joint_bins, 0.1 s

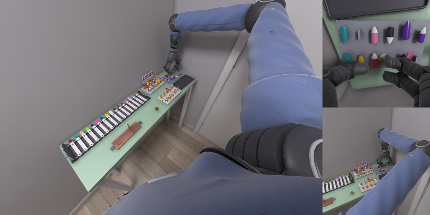R joints 109 48 -119 82 -74 12 21, 877 -485 40, 7 0 -100, -21 98 -2, 26, tips 0 -25 159, 15 24 160, -15 24 160. Torso joints 600. Base. Camera 127 -40 571, 58 -27 -77, -42 -91 0

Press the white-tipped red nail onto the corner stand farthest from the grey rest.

129 126 124 126 128 129 154 43 128 128 128 128 128 128 128 128 128 128 128 128 128
